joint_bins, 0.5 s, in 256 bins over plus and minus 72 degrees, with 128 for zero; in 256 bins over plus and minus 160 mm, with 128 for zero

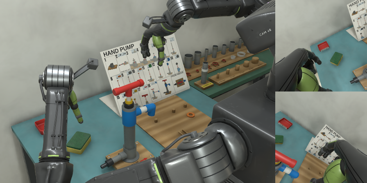R joints 120 21 -92 99 82 -90 82, 488 -26 396, 0 0 -100, 100 -9 0, 61, tips 15 8 124, 24 82 125, 6 86 125, -10 40 66, -21 39 60. L joints 53 56 -23 109 71 -91 36, 495 285 309, -3 -26 -96, -100 6 1, 49, tips 15 -2 125, 15 -87 126, 6 -44 74, -10 -40 66, -21 -39 60. Torso joints 451. Base. Camera -280 652 902, 66 -53 -53, -63 -78 0

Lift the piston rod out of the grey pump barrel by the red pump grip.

126 110 126 114 127 130 132 121 128 133 128 128 126 128 128 123 128 128 128 128 128 128 128 95 122 141 134 140 158 132 119 128 130 128 128 121 128 128 128 129 128 128 129 128 128 129 128 128 128 128
